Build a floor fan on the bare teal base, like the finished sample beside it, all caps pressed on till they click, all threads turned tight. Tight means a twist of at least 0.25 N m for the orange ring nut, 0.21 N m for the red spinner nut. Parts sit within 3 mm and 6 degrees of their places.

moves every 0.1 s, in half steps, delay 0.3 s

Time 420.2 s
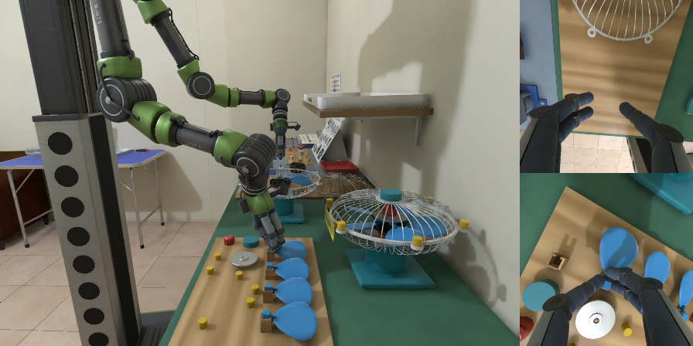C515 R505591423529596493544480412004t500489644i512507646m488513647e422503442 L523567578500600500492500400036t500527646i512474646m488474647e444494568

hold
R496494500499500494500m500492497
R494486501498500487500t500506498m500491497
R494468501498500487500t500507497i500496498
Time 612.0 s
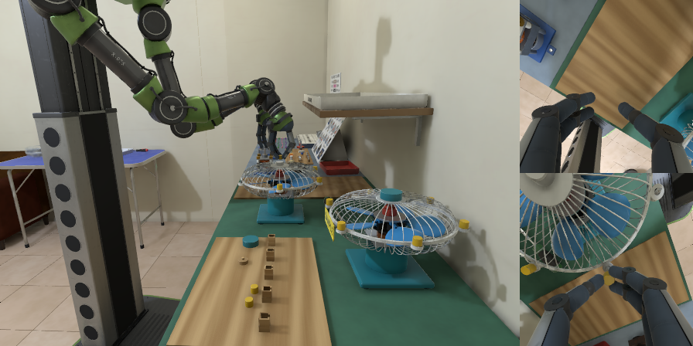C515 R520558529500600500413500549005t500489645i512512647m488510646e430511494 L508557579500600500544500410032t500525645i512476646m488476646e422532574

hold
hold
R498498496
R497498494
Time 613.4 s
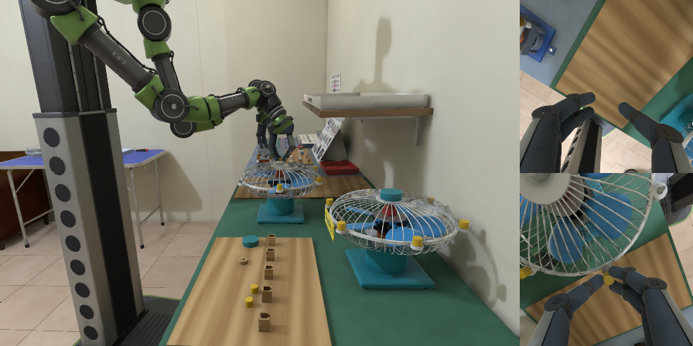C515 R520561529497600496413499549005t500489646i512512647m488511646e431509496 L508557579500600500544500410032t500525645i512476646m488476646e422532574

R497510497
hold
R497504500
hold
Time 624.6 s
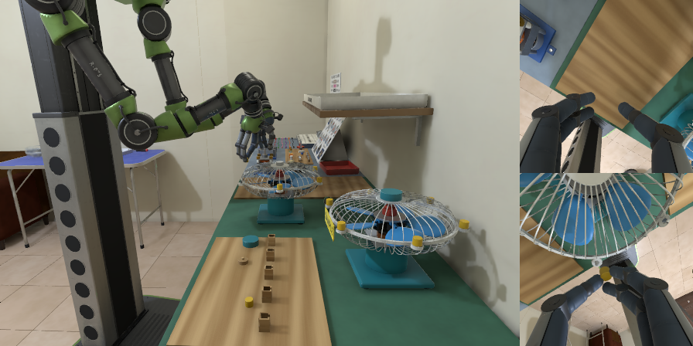C515 R487556515470595501446484417002t500487645i512513647m488501643e415525475 L508557579500600500544500410032t500525645i512476646m488476646e422532574

hold
hold
R494510497496500496500t500503499
R493522496491500492500
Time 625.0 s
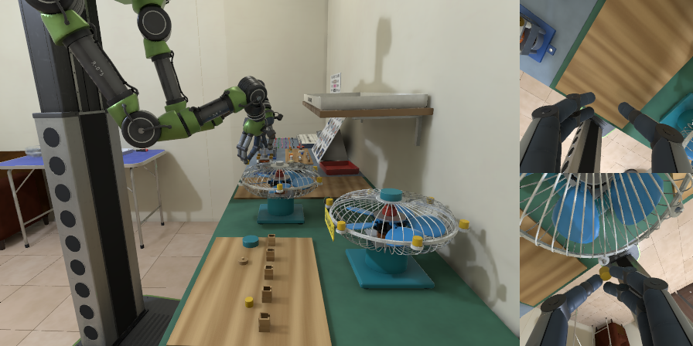C515 R488557516469595502445484418005t500486645i512512647m488504645e416524476 L508557579500600500544500410032t500525645i512476646m488476646e422532574

R493526496
R496520496494500495500
R497516497
R497516497
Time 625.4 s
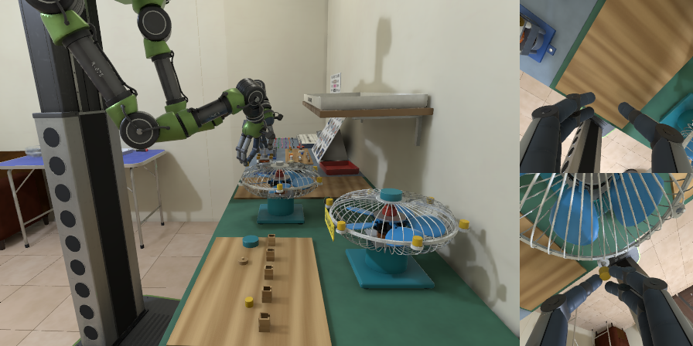C515 R487560516472596499444483419006t500486646i512512647m488504645e414525476 L508557579500600500544500410032t500525645i512476646m488476646e422532574

hold
hold
hold
hold
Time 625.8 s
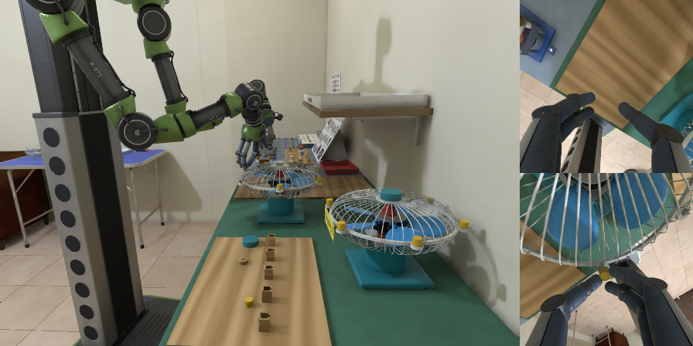C515 R487563516473596498444482419006t500486646i512512647m488504645e413526475 L508557579500600500544500410032t500525645i512476646m488476646e422532574

Rt500502500i500497499
Rt500501500i500499500
Rt500498500i500502500m500502500
Rt500497500i500503500m500503500
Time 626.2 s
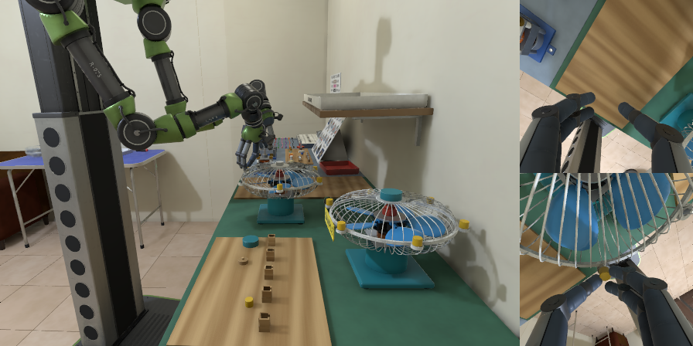C515 R487563516473596498444482419006t500485646i512512647m488504645e413526475 L508557579500600500544500410032t500525645i512476646m488476646e422532574

Rt500496499i500504499m500505500
Rt500497500i500503500
Rt500500499i500502500m500508501
Rt500501500m500507501
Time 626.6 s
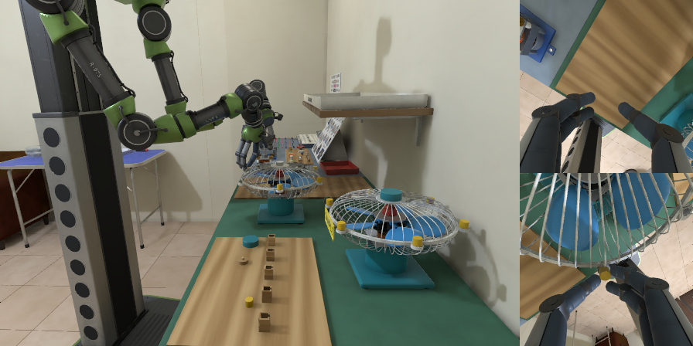C515 R487563516473596498444482419011t500482646i512515647m488507645e413526475 L508557579500600500544500410032t500525645i512476646m488476646e422532574

Rm500506501
hold
R497490500
R497472500
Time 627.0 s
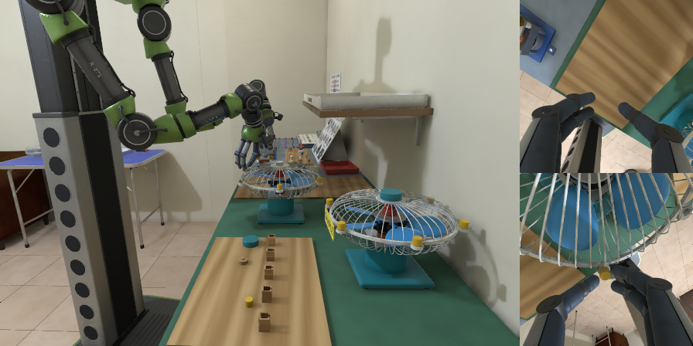C515 R487563516473596498444482419016t500482645i512517647m488515646e413526475 L508557579500600500544500410032t500525645i512476646m488476646e422532574

R502456491500498497500t500498500i500502500m500503500
R510448474500492494500
R523448448501482487500t500498500i500502500
R539450422501472482500
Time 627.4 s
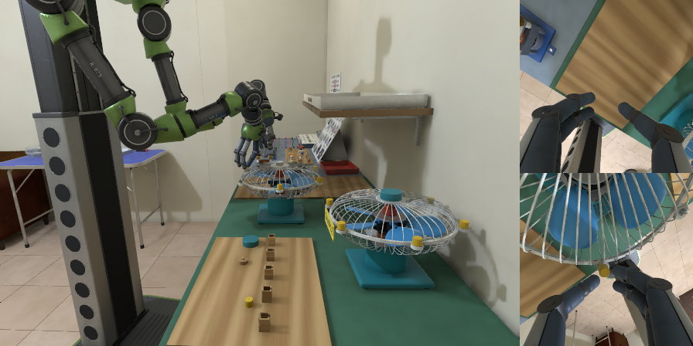C515 R487559516473596497444482419018t500482645i512517647m488516646e413525476 L508557579500600500544500410032t500525645i512476646m488476646e422532574

R554454397499462475500
R563464379497454470500
R568476367494448468500
R569490363493442466500
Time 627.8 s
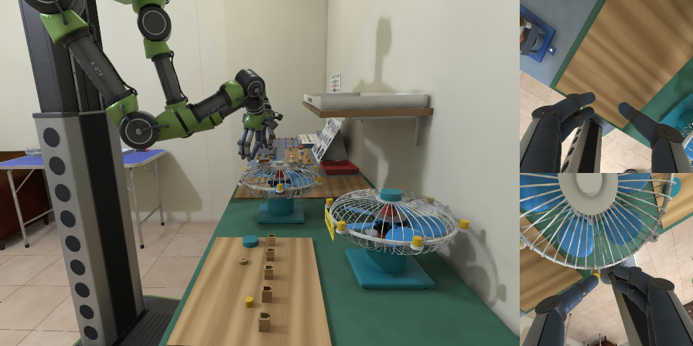C515 R494551504484598495455488412021t500480646i512519647m488519646e416524473 L508557579500600500544500410032t500525645i512476646m488476646e422532574

R569502363489438468500
R567516363486434471500
R561530363481428474500
R555544366476424475500
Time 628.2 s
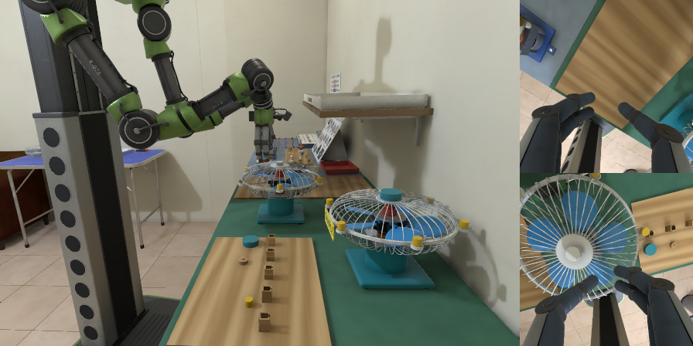C515 R507548481506599489485490402022t500480646i512519647m488519646e421523465 L508557579500600500544500410032t500525645i512476646m488476646e422532574

R546554371472420480500
R533564378470418483500
R522566387468416490500
R510568398466416496500
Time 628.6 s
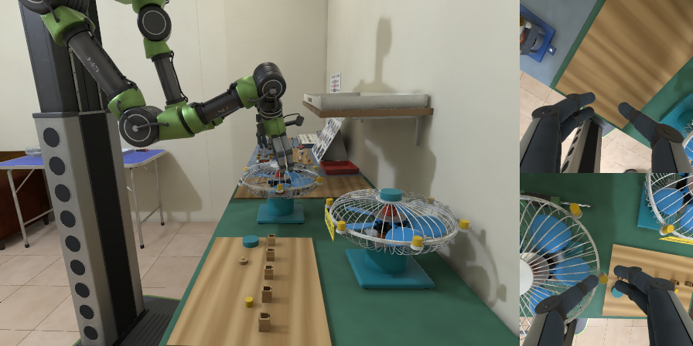C515 R518555457526595484526477406022t500480646i512519647m488519646e425520458 L508557579500600500544500410032t500525645i512476646m488476646e422532574

R500562405463416501500
R492558411462418506500
R485550419464418510500
R478540423464418516500
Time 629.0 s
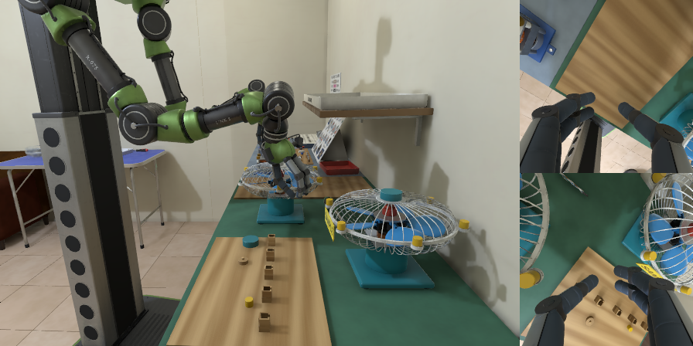C515 R522567438539591483566460436022t500480646i512519647m488519646e427518453 L508557579500600500544500410032t500525645i512476646m488476646e422532574

R474532427465418520500
R470528432467418521500
R468524435470418524500
R465522435471416525500
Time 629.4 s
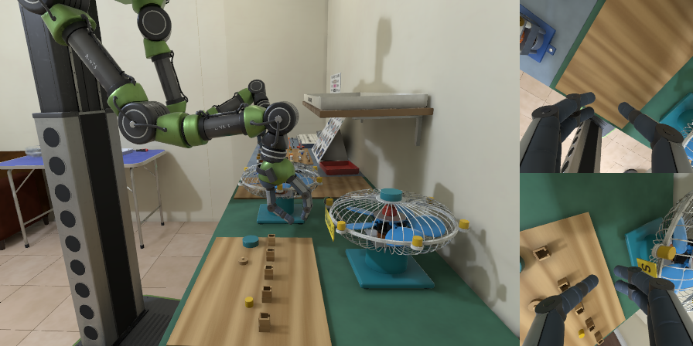C515 R519575424540590483589457485022t500480646i512519647m488519646e428517451 L508557579500600500544500410032t500525645i512476646m488476646e422532574

R463516436471416525500
R462516438474416525500
R461514439477416525500
R459512441478416526500
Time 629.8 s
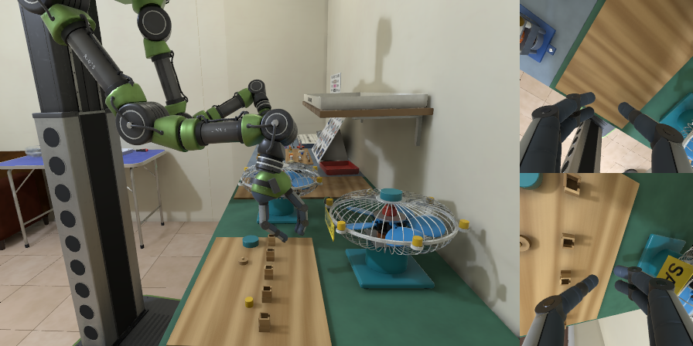C515 R514580412535593486588472538022t500480646i512519647m488519646e426518450 L508557579500600500544500410032t500525645i512476646m488476646e422532574

R461510442481416526500
R459510444484416526500
R459508444487414526500
R457508444490414526500
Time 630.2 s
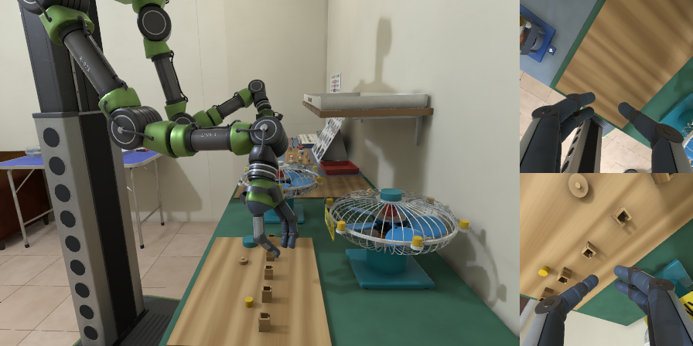C515 R507582401526596490560492579022t500480646i512519647m488519646e421521449 L508557579500600500544500410032t500525645i512476646m488476646e422532574

R458504442493414526500
R457506444495414526500
R460506446498416523500
R461512451499424518500
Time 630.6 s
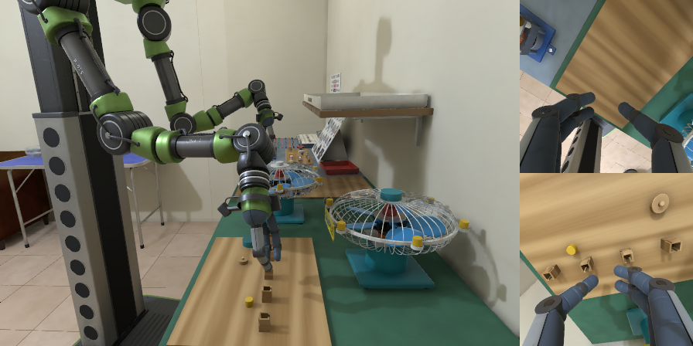C515 R500584392515599495513503599022t500480646i512519647m488519646e415524447 L508557579500600500544500410032t500525645i512476646m488476646e422532574

R469514457501436514500
R475518468500452511500
R484516479502470507500
R491508492502484504500
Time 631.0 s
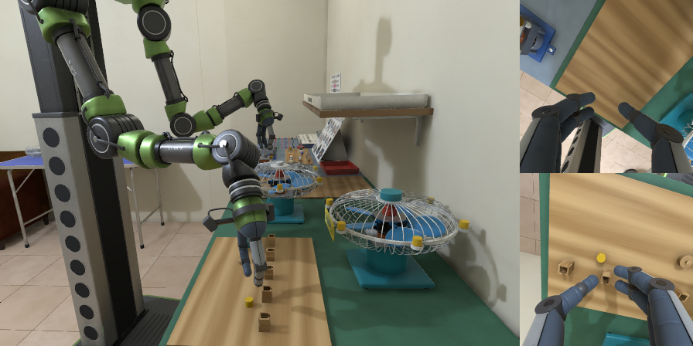C515 R494586383504600499466502594022t500480646i512519647m488519646e411525443 L508557579500600500544500410032t500525645i512476646m488476646e422532574

hold
hold
hold
hold
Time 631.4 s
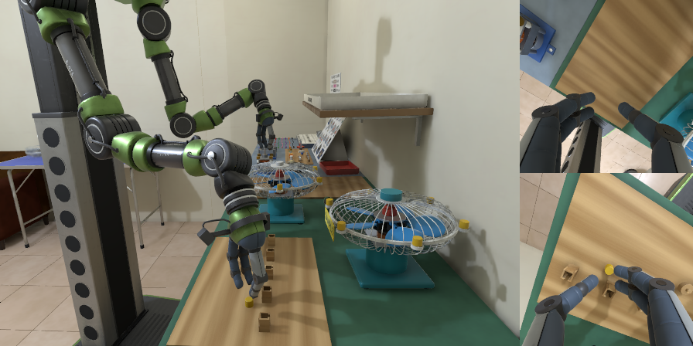C515 R492588380500600500453500588022t500480646i512519647m488519646e411525442 L508557579500600500544500410032t500525645i512476646m488476646e422532574

hold
hold
R497500503
hold
hold
R499498501
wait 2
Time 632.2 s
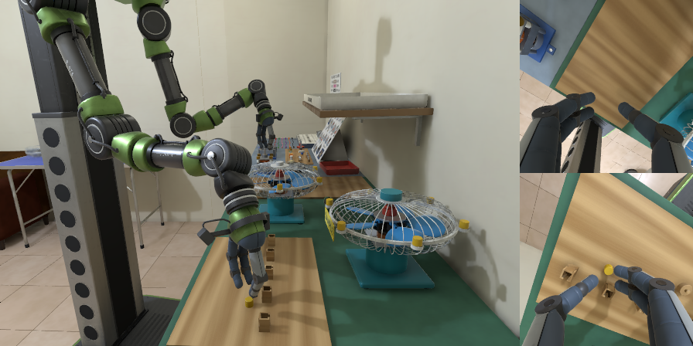C515 R492588380500600500453500588022t500480646i512519647m488519646e410525442 L508557579500600500544500410032t500525645i512476646m488476646e422532574

R499510501
R500524503
R500532503
R500532500
R500528500
R499524501
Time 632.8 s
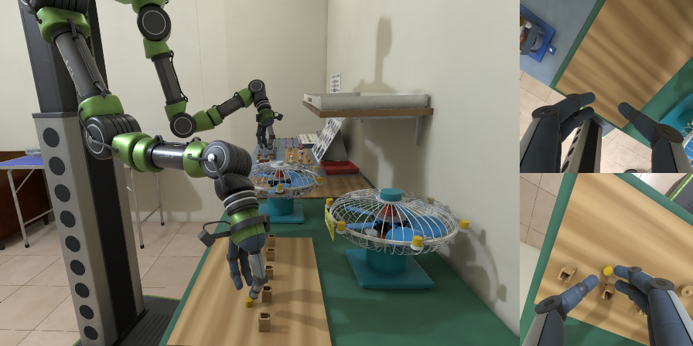C515 R492591381500600500453500588022t500480646i512519647m488519646e411524442 L508557579500600500544500410032t500525645i512476646m488476646e422532574

R497516503
hold
hold
Rt500504500i500495500m500496500
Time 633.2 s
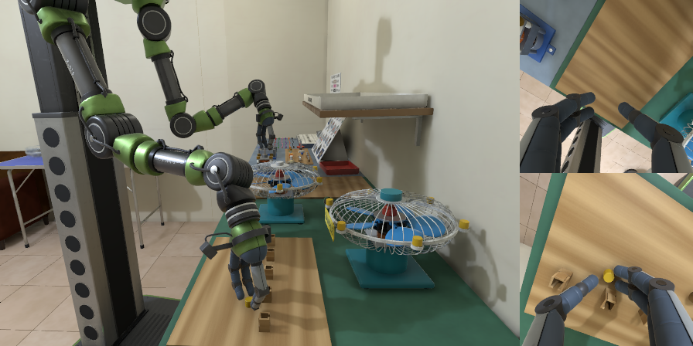C515 R492596381500600500453500588022t500480646i512519647m488519646e412524442 L508557579500600500544500410032t500525645i512476646m488476646e422532574

R497498500t500505500m500495500
Rt500505500i500494500
Rt500505500i500494500m500495500
Rt500505500i500494500m500495500
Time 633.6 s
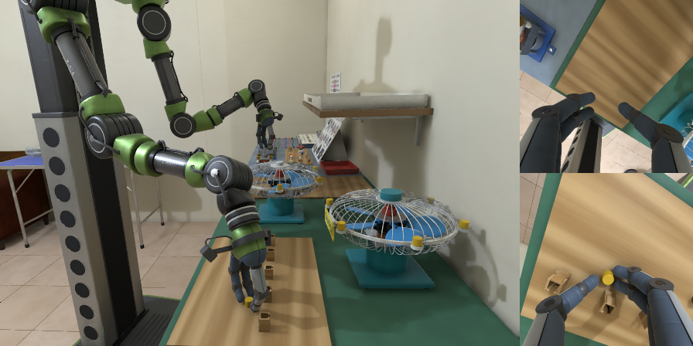C515 R492596381500600500453500588016t500483646i512516647m488516647e412524442 L508557579500600500544500410032t500525645i512476646m488476646e422532574

Rt500505500i500494500m500495500
Rt500500499i500499499m500495500
Rt500503498i500496498m500498499
Rt500507497i500494497m500496498
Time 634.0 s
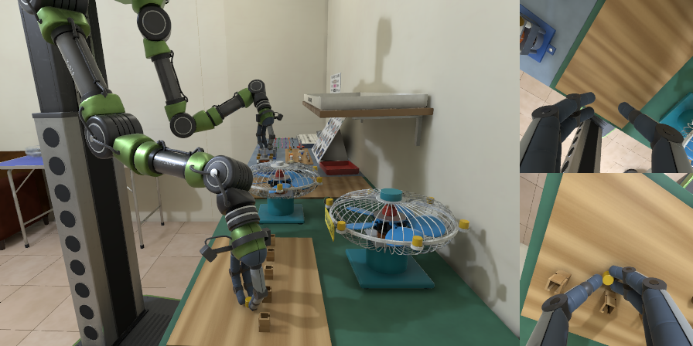C515 R492596381500600500453500588008t500487646i512512648m488511647e412524442 L508557579500600500544500410032t500525645i512476646m488476646e422532574

Rt500511496i500492497m500495497
Rt500508497i500493498m500496498
hold
hold
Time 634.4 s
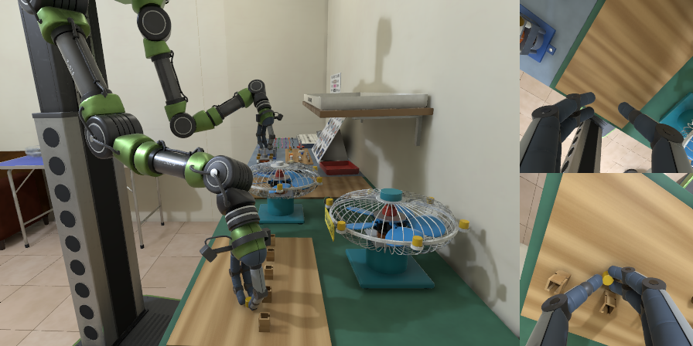C515 R492596381500600500453500588006t500488645i512511647m488510646e412524442 L508557579500600500544500410032t500525645i512476646m488476646e422532574

R499480501t500506498
R499460504
R497440519
R494428538500496500500
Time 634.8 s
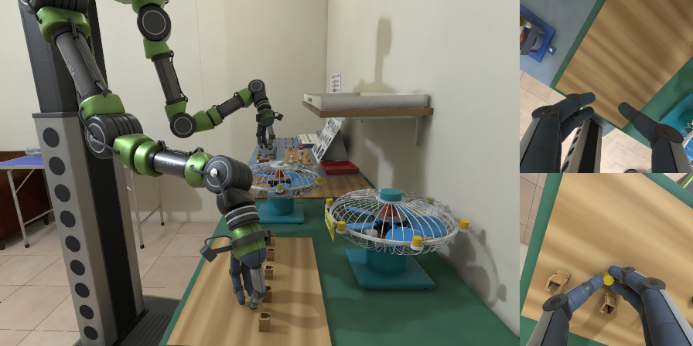C515 R492596381500600500453500588005t500488645i512511647m488511646e412524442 L508557579500600500544500410032t500525645i512476646m488476646e422532574

R491418568500492500500
R490414594500490500500t500507497i500492497m500495498
R488416614500488500500t500508497m500494498
R488420625500486500500t500509496i500490496m500493497
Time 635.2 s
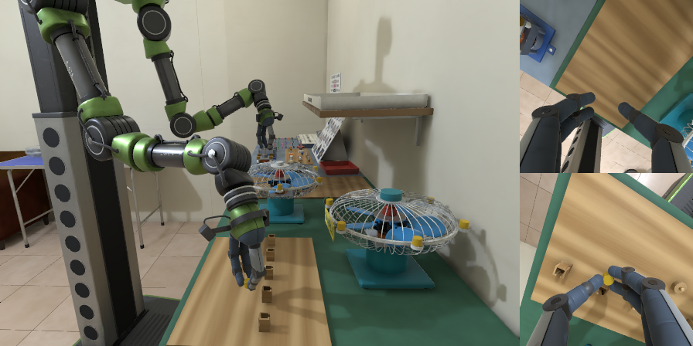C515 R492584386500600500452500588006t500488645i512511647m488510646e408526446 L508557579500600500544500410032t500525645i512476646m488476646e422532574

R490428632501486501500
R490434635501486501500
R490440638501486501500
R490446641501486501500
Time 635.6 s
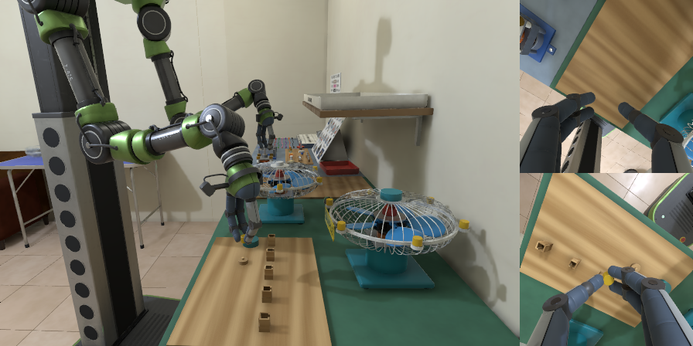C515 R490570407501600499445501584005t500489645i512511647m488510646e400530454 L508557579500600500544500410032t500525645i512476646m488476646e422532574

R490450643501484501500
R490456643503484500500
R492460645503484500500
R492466645501484501500
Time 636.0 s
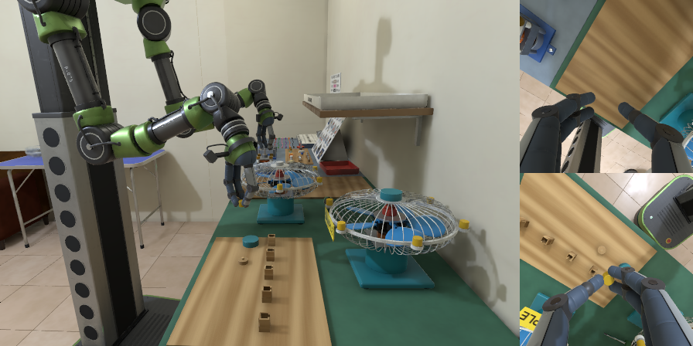C515 R488560431500600499438501578005t500489645i512511647m488510646e396531460 L508557579500600500544500410032t500525645i512476646m488476646e422532574

R492474648501484501500
R493484646501484501500
R494498633503486500500
R495510615501488499500
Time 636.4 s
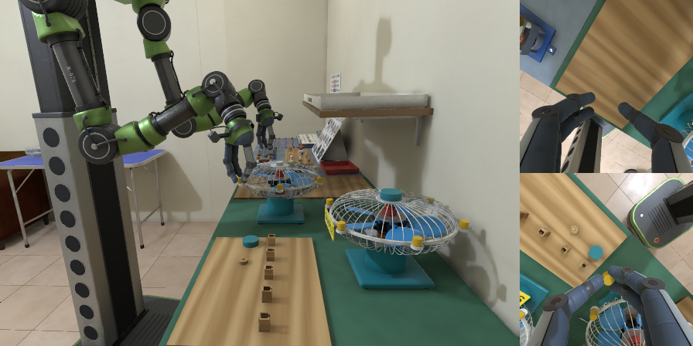C515 R486554457500600499431501572005t500489645i512511647m488510646e394532464 L508557579500600500544500410032t500525645i512476646m488476646e422532574

R495522582
R495526553501494501500t500507498i500491496m500495498
R497520524t500505499i500492497m500496499
hold
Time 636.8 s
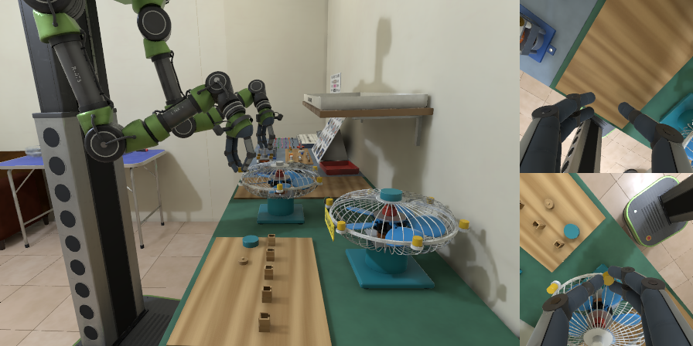C515 R486555478501600499426501567005t500489645i512511647m488510646e395532468 L508557579500600500544500410032t500525645i512476646m488476646e422532574

R499502501501500499500t500506498i500493497
Rt500507497
hold
R499500499500500500500
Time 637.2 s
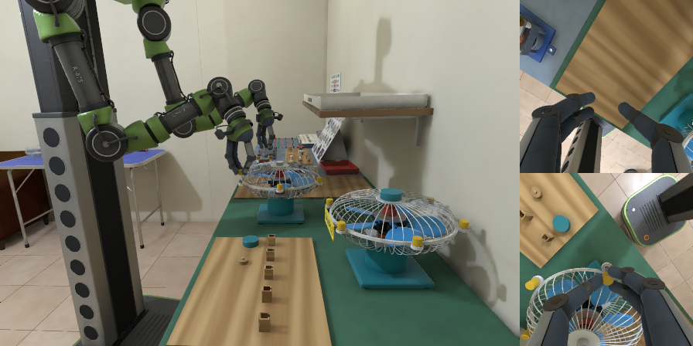C515 R485558481500600500425500566006t500488646i512510647m488510646e395532469 L508557579500600500544500410032t500525645i512476646m488476646e422532574

R499510499496500504500
R500520500493500507500
R500522500495500509500
R500518500496500507500
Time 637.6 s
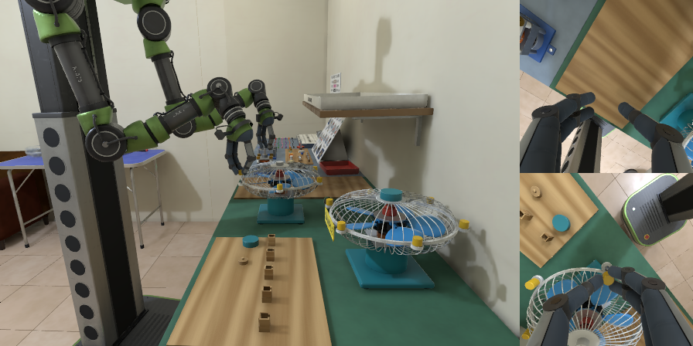C515 R485558481500600500425500566005t500488645i512511647m488510647e395532469 L508557579500600500544500410032t500525645i512476646m488476646e422532574

R499514499
R499512499
R497512500
R497512500
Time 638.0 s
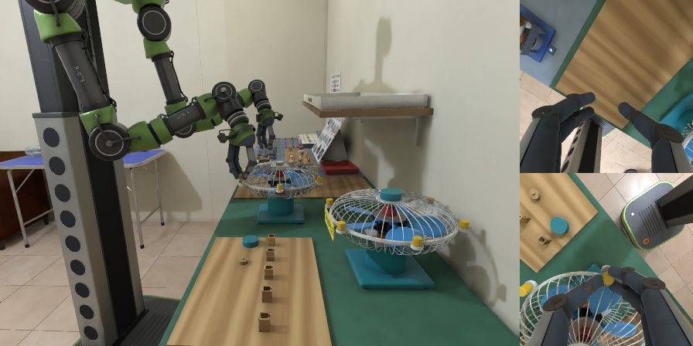C515 R486562481495600496425498566005t500488645i512511647m488510647e396531469 L508557579500600500544500410032t500525645i512476646m488476646e422532574

hold
R499504499
Ri500492497m500495498
Rt500508497i500491496m500494497
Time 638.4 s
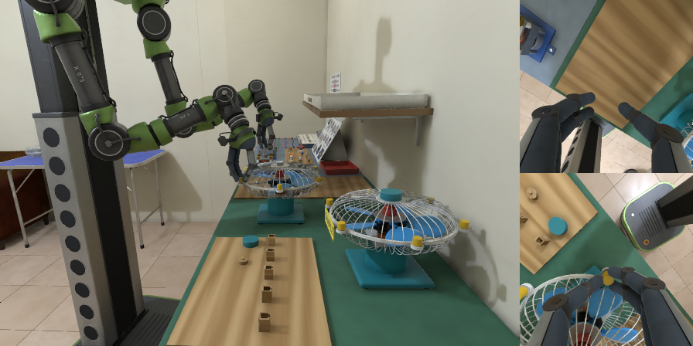C515 R486564481495600496425499566005t500488645i512511647m488510646e396531469 L508557579500600500544500410032t500525645i512476646m488476646e422532574

Rt500509496m500493497
Rt500507497i500493497m500495498
Rt500502499i500498499m500499499
Rt500499500i500501500m500501500
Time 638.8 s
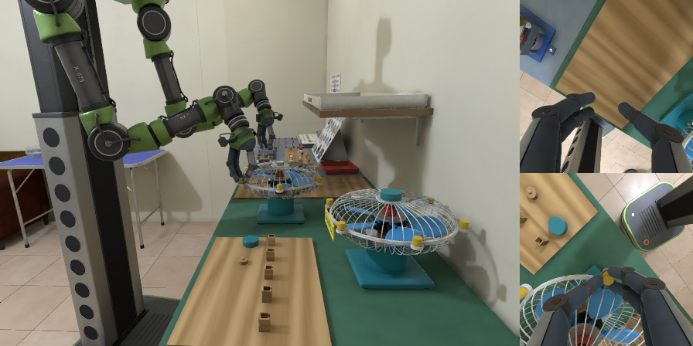C515 R486564481495600496425498566005t500488645i512510647m488509646e396531469 L508557579500600500544500410032t500525645i512476646m488476646e422532574

Rt500498500i500502500m500503500
Rt500497500i500503500m500504500
Rt500496500i500504500m500505500
Ri500504500
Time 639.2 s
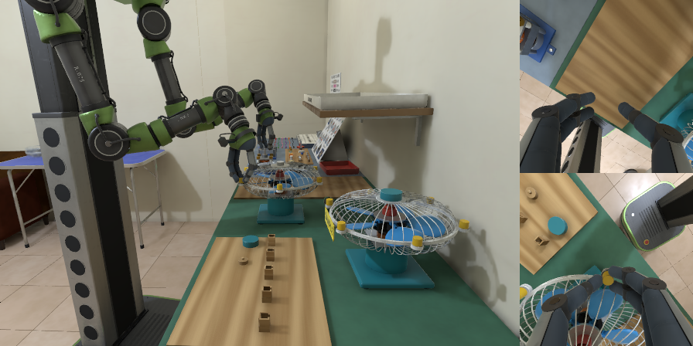C515 R486564481495600496425498566008t500486645i512512647m488511646e396531469 L508557579500600500544500410032t500525645i512476646m488476646e422532574

hold
Ri500502500
hold
R499496499
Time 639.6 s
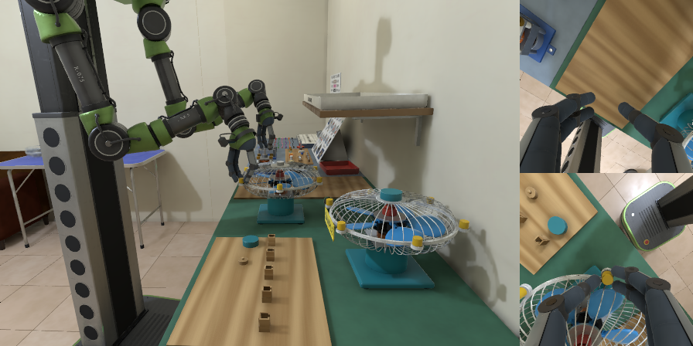C515 R486564481495600496425498566016t500483645i512517647m488516646e396531469 L508557579500600500544500410032t500525645i512476646m488476646e422532574

R497478500
R497460497t500496500i500504500m500505500
R498448485499502499500t500487500i500512499m500513500
R496450466501504499500t500483500i500517499m500518500
R497472438501508499500i500514500
R498500414503512497500m500508500
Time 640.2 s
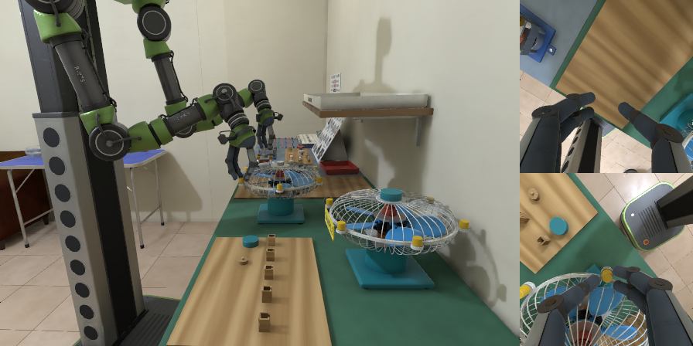C515 R486560481495600496425499566021t500480645i512519647m488518646e397531470 L508557579500600500544500410032t500525645i512476646m488476646e422532574

R504536392501518496500t500497500
R509564381503520494500
R514590382503522494500
R518606392503520494500
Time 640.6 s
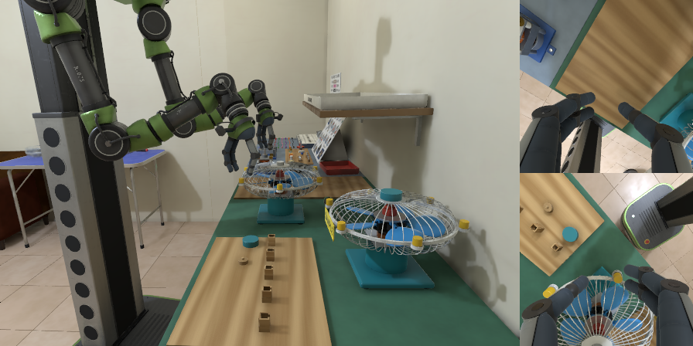C515 R486556470496600498428499570051t500465645i512534647m488534646e396531467 L508557579500600500544500410032t500525645i512476646m488476646e422532574

R518610413501518496500
R517606434501514496500
R511586459498510496500
R505564477
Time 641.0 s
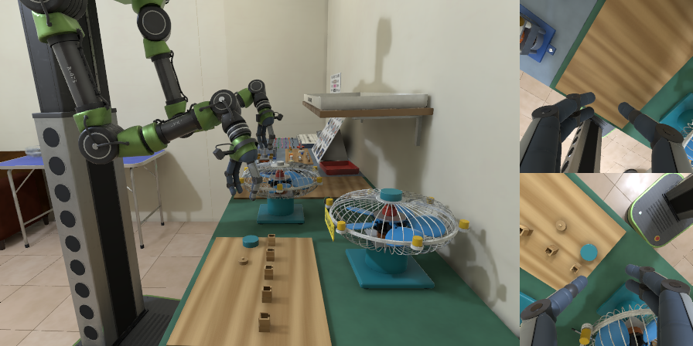C515 R489572450498600500438499578053t500465645i512534647m488534646e394532463 L508557579500600500544500410032t500525645i512476646m488476646e422532574

R501536490
hold
hold
hold
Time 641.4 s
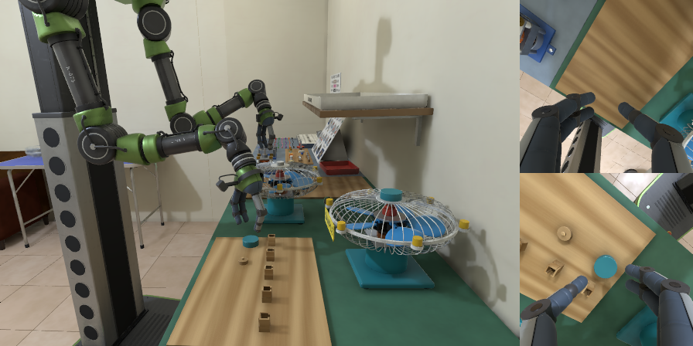C515 R491587443500600500442500582053t500465645i512534647m488534646e395532462 L508557579500600500544500410032t500525645i512476646m488476646e422532574

R499512501
R500524503
R500532503
R500530500
